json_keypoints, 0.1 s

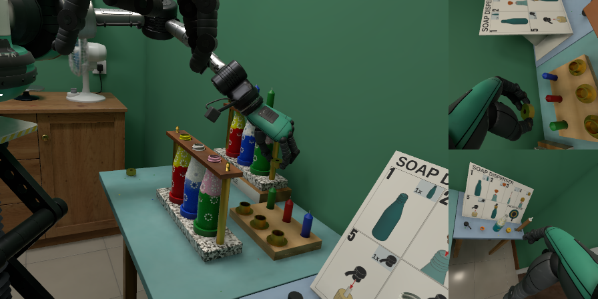R 472 -302 419, 0 1 -100, 100 0 0, 96, tips 15 -12 123, 24 105 124, 6 106 125, -10 40 66, -21 39 59. L 631 196 170, 22 40 -89, -89 46 -1, 21, tips 15 -30 124, 24 -67 125, 6 -65 125, -10 -41 57, -22 -41 51. Base. Camera 589 -588 435, -10 95 -31, 99 14 9
{"right": {"points": [472.6, -302.4, 538.9, 414.5, -301.6, 419.0, 530.5, -301.6, 418.8], "thumb": [15.0, -12.3, 123.0], "index": [23.7, 105.4, 124.3], "middle": [6.1, 106.3, 125.3], "ring": [-10.0, 40.4, 66.3], "little": [-21.1, 38.8, 59.4]}, "left": {"points": [604.6, 148.4, 277.6, 612.6, 205.3, 170.3, 649.0, 186.2, 170.7], "thumb": [14.8, -29.8, 123.8], "index": [24.3, -66.7, 125.1], "middle": [5.7, -65.2, 124.8], "ring": [-9.8, -41.2, 56.8], "little": [-21.6, -40.9, 51.4]}, "base": [0.0, 0.0, 0.000]}

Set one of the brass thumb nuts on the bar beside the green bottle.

{"right": {"points": [472.5, -302.3, 538.8, 414.4, -301.6, 418.9, 530.4, -301.6, 418.8], "thumb": [14.9, -12.0, 123.1], "index": [23.1, 105.6, 124.3], "middle": [5.9, 106.3, 125.3], "ring": [-10.2, 40.0, 65.6], "little": [-21.6, 38.5, 60.0]}, "left": {"points": [575.5, 103.7, 303.1, 592.7, 156.1, 195.7, 615.2, 142.3, 195.8], "thumb": [15.9, -42.9, 120.2], "index": [23.1, -59.0, 123.2], "middle": [6.0, -59.5, 122.7], "ring": [-9.9, -41.7, 56.3], "little": [-21.4, -41.3, 50.9]}, "base": [-0.1, -0.1, 0.000]}
